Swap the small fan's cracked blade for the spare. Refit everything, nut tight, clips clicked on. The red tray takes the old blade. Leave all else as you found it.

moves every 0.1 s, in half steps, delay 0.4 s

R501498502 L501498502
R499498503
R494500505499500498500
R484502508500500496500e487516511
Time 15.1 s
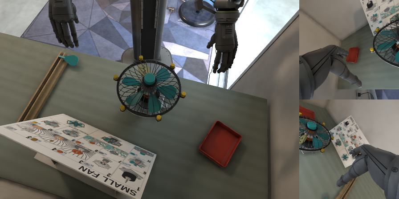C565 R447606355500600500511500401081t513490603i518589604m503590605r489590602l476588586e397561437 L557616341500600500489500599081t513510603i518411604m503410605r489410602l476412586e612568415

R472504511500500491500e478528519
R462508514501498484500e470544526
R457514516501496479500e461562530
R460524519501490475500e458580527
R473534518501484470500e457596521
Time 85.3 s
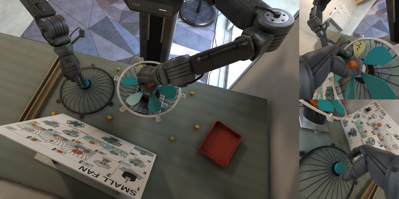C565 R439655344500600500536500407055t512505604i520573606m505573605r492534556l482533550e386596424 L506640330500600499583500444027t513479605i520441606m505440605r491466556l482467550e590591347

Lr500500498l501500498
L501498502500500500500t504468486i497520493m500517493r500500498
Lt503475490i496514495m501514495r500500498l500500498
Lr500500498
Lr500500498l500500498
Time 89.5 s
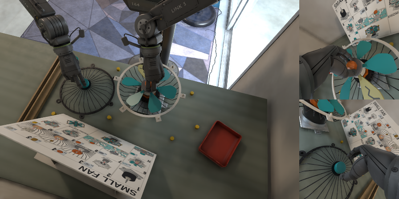C565 R438655344500600500536500407055t512505604i520573606m505573605r492534556l482533550e386596424 L506640330500600501492499600027t513482605i522442605m504441605r492464547l481465543e565554359

L499496498497630504500t500499500r500500502e561582493
L499496498498628505500t500499500l501501503e543622475
L501498497500630504500t500498500i500501500m500501500r500500504l500501502
L504498498502640504500t500495500i500505500m500505500
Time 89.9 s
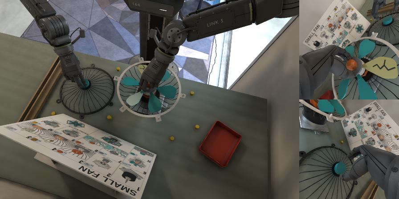C565 R439655343500600500536500407055t512505604i520573606m505573605r492534556l482533550e386596424 L507641331502600501571498570036t512485605i521437605m505437605r492466551l482466546e591568356

L503498501502646504500t500495500l500500501
L498496505503620505500t500495500i500505500m500505500
Lt500495500i500500499m500500499
L502498504501494502500t500495500i500499500m500499500
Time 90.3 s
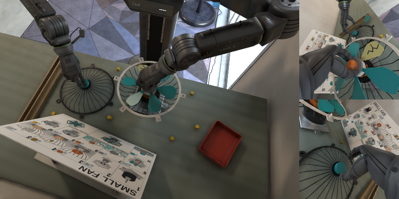C565 R439655343500600500536500407055t512505604i520573606m505573605r492534556l482533550e386596424 L507641330502600499600498494032t513483605i520439605m505439605r492466555l482468550e598588352

L504498503500424500500t500495499i500503499m500503499e543474524
L504498503497380499500t501490497i499507499m500507498r500500498l500500498
L502498504498364501500t502487496i499509498m500509497l501500498
L500496504499362503500t503486495i499510498m500509497r500500497
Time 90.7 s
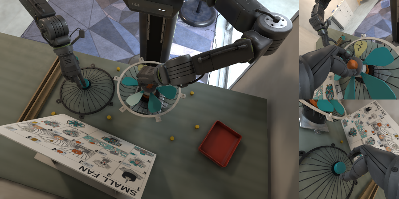C565 R439655343500600500536500407055t512505604i520573606m505573605r492534556l482533550e386596424 L506640330500600500586500449027t513480605i520440605m505441605r492466556l482467550e592595347

L500496504500364504500t503484495m500509497l501500498
L500496504498362505500r500500498
L500496504497356504500i498509498r500500498l500500498
L499496503497348504500t504484495r500500498l500500498
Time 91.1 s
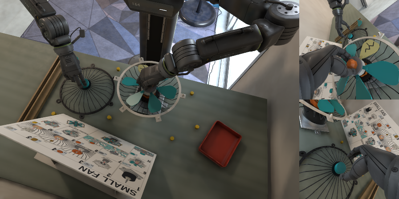C565 R439655344500600500536500407055t512505604i520573606m505573605r492534556l482533550e386596424 L507641330502600500599498517022t511477604i520441605m505443605r492466554l483467548e600586353

L496496502496344502500e375426480
L496496502496344502500r500500498l500500498e335384504
L498496501495342498500e305356538
L500496500495352498500t504488497i499506499m499506498e305370561
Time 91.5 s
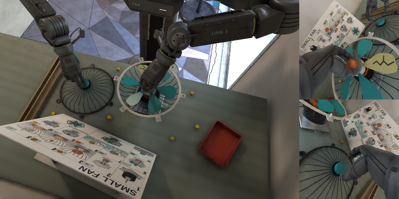C565 R439655344500600500536500407055t512505604i520573606m505573605r492534556l482533550e386596424 L507641330501600502556498583022t511477604i520442605m506443605r492466551l483467546e594578352

L500494500495396498500t501497500i500502500m500502500r500500501l500500501e360414554
L502494499496454500500t500501500i500499500m500499500
L504496498497534499500t501501500i500499500m501499500
L504498498500596500500t501501500i500498500m500498500
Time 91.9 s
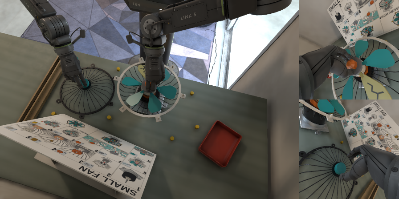C565 R439655344500600500536500407055t512505604i520573606m505573605r492534556l482533550e386596424 L506641331500600502473498596022t511477604i520442605m505443605r492466549l482467544e566559355

L503498501500636500500t501501500i500497500m500498500e643546478
L502498504500652500500t500502500i500497500m500496500e672584470
L505498502498654501500m500498500
L506498499496652502500e643596493
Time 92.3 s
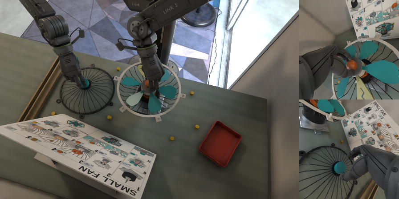C565 R439655344500600500536500407055t512505604i520573606m505573605r492534556l482533550e386596424 L506640330500600500464500593026t510480604i520441605m506441605r492466551l482467546e559554359

L504498500497644504500t501502500r500500502l500500501
L502496499497634504500m500499500e576580497
L499496498498630505500l500500501e552604484
L499496498500630504500r500500502l500500501e530628470
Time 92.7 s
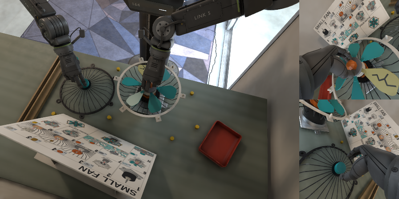C565 R439655343500600500537500407055t512505604i520573606m505573605r492534556l482533550e386596424 L506640331502600501555498584032t511482604i520438605m505438605r492466551l482467546e588566356

L502498499502636504500t501496500i500504500m500504500r500500503l500500504
L503498501502644504500t501495500i500505500m500505500l500500503
L502498504502638504500i500505500m500505500
L498498505503598505500t500496500i499500500m500501500
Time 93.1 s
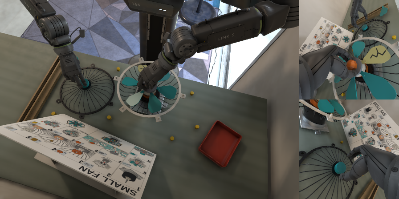C565 R439655344500600500536500407055t512505604i520573606m505573605r492534556l482533550e386596424 L506640330502600499597498523033t512484604i520438605m505437605r492466553l482467547e599582354

L500498504502552504500t500496500
Lt500498499i500503499m500502499
Lt501491498i500507499m500505499r500500499l500500499
Lt501485496i499510498m500509497r500500497l501500498
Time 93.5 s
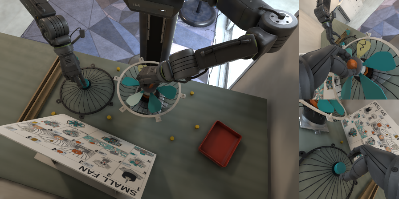C565 R439655343500600500536500407055t512505604i520573606m505573605r492534556l482533550e386596424 L506640330501600500587499451026t513479604i520441606m505441606r492466555l482467550e592595348

Lt501483495i499510498m500510497
L503498501498464501500t501487496i499507498m500507497l501499498e520486510
L503500501497416499500t501488497i499506499m500506498r500500498l501500498
L503498501497378499500r499500498l500500498
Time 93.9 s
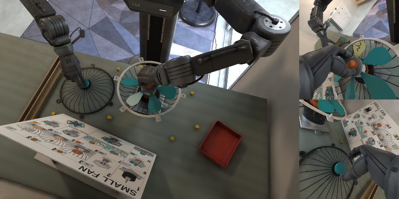C565 R439655344500600500536500407055t512505604i520573606m505573605r492534556l482533550e386596424 L506640330500600500583500444024t513479604i520442605m505442605r492466554l482467549e591596347

L504498503499364503500t501488497i499507498r499500498l500500498e548438539
L501498502500362504500t502486496i499509498m500508498r500500498l500500498
L502498504500362504500t502484495i499510497m499509497r500500498
L502498504500362504500r500499498l500499498
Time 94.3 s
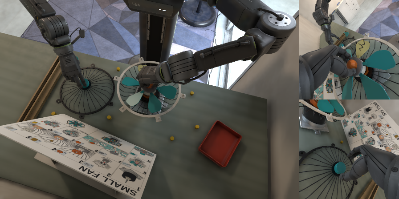C565 R439655344500600500536500407055t512505604i520573606m505573605r492534556l482533550e386596424 L506640330502600499597498477023t512478604i520442606m505442605r492466551l483467546e597592350

L499498503499356503500
L500498500497350504500t504485495m500508497r500499499e415454476
L498498501496344502500e373422481
L498498501496342500500e334382505
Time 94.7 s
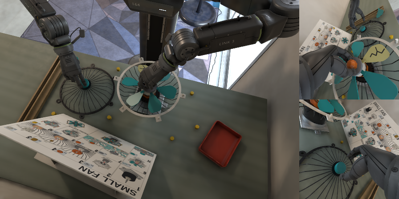C565 R439655344500600500536500407055t512505604i520573606m505573605r492534556l482533550e386596424 L507640330502600501585498553022t511477604i521442605m505442605r492466549l482467544e599581354

L498498501497342499500i498509498m500507498r500499499l500499499e304360537
L500496500496352497500t503489498i498506499m500505499e311380554
L502496499495396498500t501497500i500502500m500501500r499500500l500500501
L502496499496456497500t501500500i500499500m500499500r500501501l500501501
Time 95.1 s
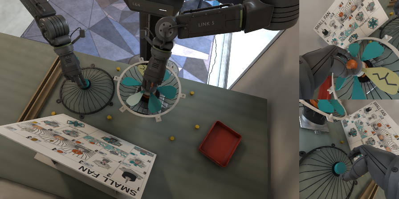C565 R439655343500600500537500407055t512505604i520573606m505573605r492534556l482533550e386596424 L506641331499600502516498599022t512478604i521443605m505443605r492465548l482466543e582570352

L504498498497534499500t501501500i501498500m500499500e516488510
L504498500500596500500t502501500i500497500m500498500
L504498503500636500500t502501500i500497500m500497500e634542484
L502498504500652500500t500501500e665574478
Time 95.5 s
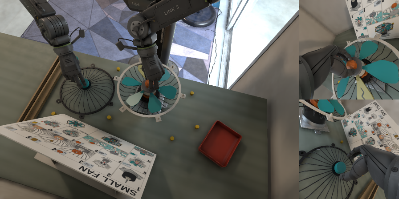C565 R438655344500600500537500407055t512505604i520573606m505573605r492534556l482533550e386596424 L506640330500600500453500588024t510479604i521442605m505442605r491465548l482466544e559555358

L504498503500658500500e668598481
L504498500498656501500i500499500
L504498500496646502500t500501500m500499500r500500501l501500501
L502496499497634504500r500500503l500500501e572572498
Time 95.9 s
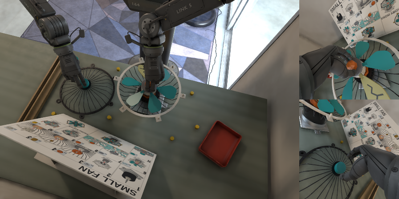C565 R439655344500600500536500407055t512505604i520573606m505573605r492534556l482533550e386596424 L506640331500600501514499599030t512481604i521439605m505439605r492466548l482466544e576559357

L499496498497628504500t501502500l500501504e555610480
L501496497500630504500i499499500m501499500l500501504
L504500498500636504500t501496500i499504500m501504500r500500505l501501505
L503500501502644504500i499505500
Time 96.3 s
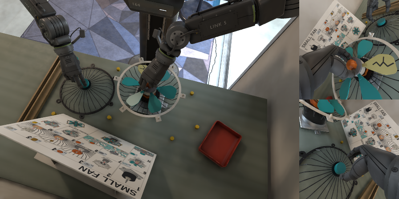C565 R439655344500600500536500407055t512505604i520573606m505573605r492534556l482533550e386596424 L506640331502600501583498555032t512482604i521438605m505438605r492466550l482466544e595571357

L499498503502636504500i500505500m500505500
L498496505502596504500t500496500i500499500m499500500
L500496504502536504500i500499500m500499500
L504498503499458503500i500503499m500502499
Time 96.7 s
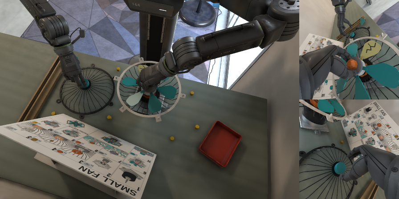C565 R439655343500600500536500407055t512505604i520573606m505573605r492534556l482533550e386596424 L507640330502600499599498484028t513481604i520439605m506440605r492466555l482467550e597589351

L504498503498400501500t500490497i499508498m500506498r500500498l500500498e551464531
L502498504498368501500t501484495i499510498m500510497
L502498504499362503500t502484495i499510498r500500497
L500496504500364504500t503485496m500509497l501500498
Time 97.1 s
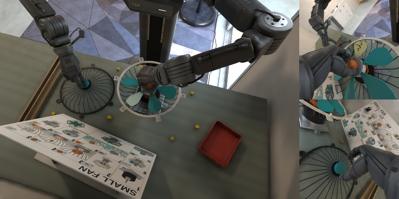C565 R439655343500600500537500407055t512505604i520573606m505573605r492534556l482533550e386596424 L506640330500600500588500453026t513479605i520440605m505440605r492466556l482467550e593594348

L499496503500368504500r500500498e492452511
L499496503499364503500r500500498l501500498
L499496503497356504500r500500498l500500498e435462480
L499496503497348504500e397438479
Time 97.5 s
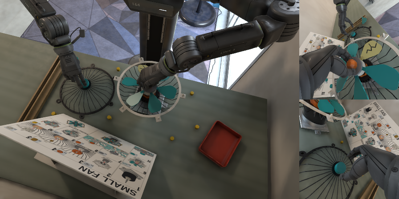C565 R439655344500600500536500407055t512505604i520573606m505573605r492534556l482533550e386596424 L507640330502600500597498526022t512477604i521442605m506442605r492466553l482467548e600584354

L496498502496344502500t504485496r499500498l500500498e355398494
L498498501496342500500e318366523
L500496500495340498500t505484495r500500498l500499498e299366548
L502496499495366498500e336408546
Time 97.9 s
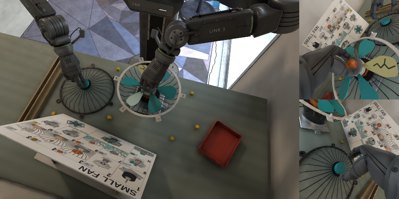C565 R439655343500600500536500407055t512505604i520573606m505573605r492534556l482533550e386596424 L507640331501600502549498587022t512477604i521442605m506443605r492466551l483467546e592577352

L502496499495414498500
Lm499507498r500499499l500499499
hold
hold
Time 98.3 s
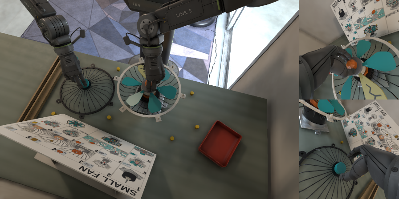C565 R439655344500600500537500407055t512505604i520573606m505573605r492534556l482533550e386596424 L506640331500600501465499594022t512478604i521442605m506443605r492466549l482467544e563557357

hold
Lt503487497i499506499m500505499r500499499
L502498499498510501500t501496499i500502499m500502499r500499500e503494505
L501498497498550501500t500501500i500499500m500499500r500501500e531488509
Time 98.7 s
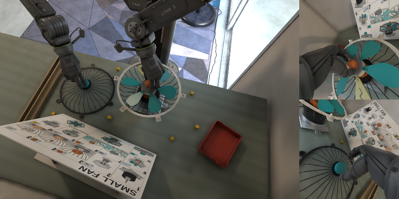C565 R439655344500600500536500407055t512505604i520573606m505573605r492534556l482533550e386596424 L506640331500600500450500586022t513478604i520443605m505444605r492465548l482466543e558555358

L502498499500598500500t500501500i500499500r500501501
L501498502500636500500t500501500i500498500m500498500e638538482
L504498503500652500500t500501500i500497500m500498500e671578473
L505498502499656503500t500503500i500497500m500496500e675604476
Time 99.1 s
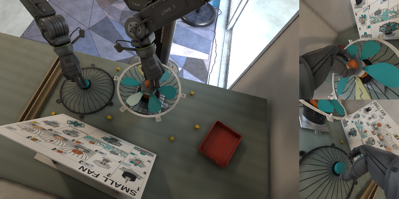C565 R439655344500600500537500407055t512505604i520573606m505573605r492534556l482533550e386596424 L506640330500600500456500590024t512480604i520442605m504443605r492465547l482466543e559554359

L506498499499654503500
L504498500499646503500r500500501l500500501
L502496499497634504500i500499500r500501502l500501503e575574499
L497496499497628504500t500501500m501499500r500501505l501502503e555610480
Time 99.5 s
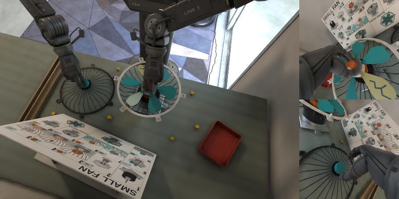C565 R439655343500600500536500407055t512505604i520573606m505573605r492534556l482533550e386596424 L506640331501600501534498594030t513482604i520439605m504440605r492466548l482466543e582563356

L499498498498628505500r500500503l500501504e534630468
L504500498502634504500t500496500i499503500m501503500r499500505l500501505
L504500500502642504500t500495500i499505500m500505500l500500504
L502498504502640504500t500495500
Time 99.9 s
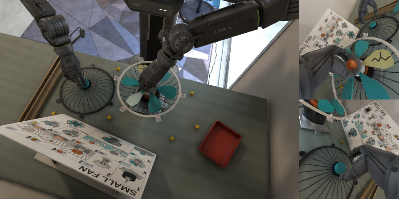C565 R439655344500600500536500407055t512505604i520573606m505573605r492534556l482533550e386596424 L506640331502600500591498541033t513484604i520438605m505438605r492467550l482467545e597576356

L498496505502602504500t500496500i500499500m500505500
L500496504502544504500t500496500i500499500m500499500
L502498504499464503500t500499500i500502500m500501500e521486512
L504498503498404501500t500492498i500506499m500503499r500500499l500500499
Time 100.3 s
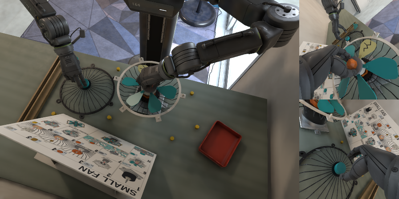C565 R439655343500600500536500407055t512505604i520573606m505573605r492534556l482533550e386596424 L507640330502600499594498466027t513480604i520440606m505441605r491467555l482467550e595592349

L504498503498370501500t501486496i499509498m500507497r500500497l500500498
L502498504499362503500t502483495i499509498m500509497l501500498e538432537
L500498504500362504500i499509498l501499498
L500496504500364504500r500500498l501499498e493448512
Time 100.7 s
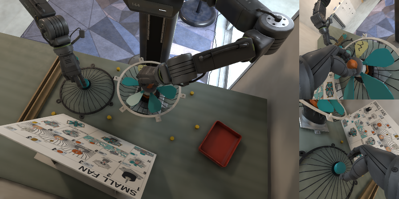C565 R439655343500600500537500407055t512505604i520573606m505573605r492534556l482533550e386596424 L506640330501600499594499466025t512478605i520441605m505441606r491466555l482467550e595592349

L499496503499362503500t503485495r500500498
L499496503499354503500r500500498l500500498
L498496501497348504500e398440478
L496496502496344502500t504485496i498509498r500500498l500500498e354398493
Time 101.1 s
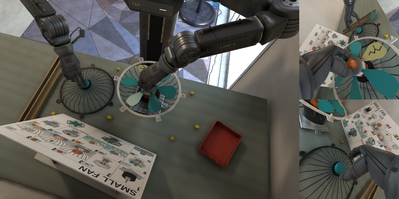C565 R439655344500600500536500407055t512505604i520573606m505573605r492534556l482533550e386596424 L507640330502600500590498543022t511477604i520441605m505442605r491466552l482467547e599582354

L498496501496344500500e317364522
L500496500496342497500e294358553
L500496500495368498500t502492498i500504499m500504499e321390562
L502496499495416498500t500499500i501500500m500499500r500500501l500500501
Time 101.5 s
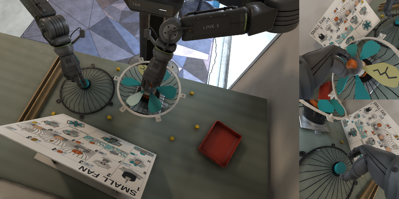C565 R439655343500600500536500407055t512505604i520573606m505573605r492534556l482533550e386596424 L506640331500600502529498596022t511477604i520442605m505443605r491466550l482467545e586573352

L502496499497488499500t500501500i500499500
L504496498499562498500t501501500i500498500m500498500e541492507
L504498500501616497500t502501500i500497500m500498500e608522485
L504500503499644498500t501501500i500496500m500497500e657564471
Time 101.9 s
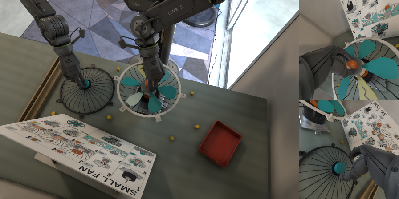C565 R438655344500600500536500407055t512505604i520573606m505573605r492534556l482533550e386596424 L506640331499600500455500589024t510478604i520442605m505442605r492466549l482466545e559554359

L504500503500654500500t500502499m500497500e675594471
L504500503498656501500e667608482
L504498500498652501500
L504496500497640504500t501501500r500500502l500500501
